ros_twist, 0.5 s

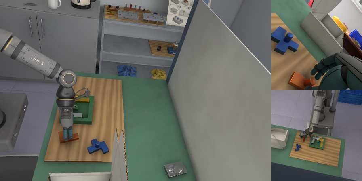R 405 -122 49, 0 0 -100, 0 -100 0, 24, tips 13 20 104, 20 57 105, 5 57 105. Camera 471 -629 739, 22 73 -65, 97 -14 18

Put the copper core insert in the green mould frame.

twist: {linear: {x: 0.000, y: 0.001, z: -0.011}, angular: {x: 0.00, y: 0.00, z: 0.00}}
gripper: {position: 0.009}
thumb: {thumb_x: 0.000, thumb_y: 0.009, thumb_z: 0.000}
index: {index_x: 0.000, index_y: -0.016, index_z: 0.000}
middle: {middle_x: 0.000, middle_y: -0.015, middle_z: 0.000}
